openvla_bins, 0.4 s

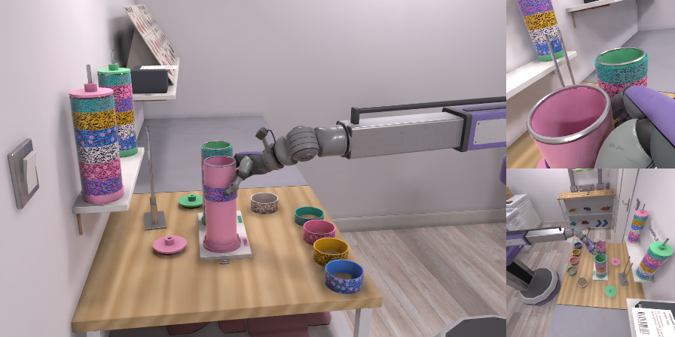R -76 37 1161, -71 70 -2, -35 -33 88, 81, tips 15 0 122, 21 98 121, 4 95 123, -13 92 120, -27 91 103. Base. Camera 611, 0 -94 -34

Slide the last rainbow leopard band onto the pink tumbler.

128 189 150 128 128 128 182 128 128 128 128 128 128 128 128 128 128 128 128 128 128 128 128 128 128
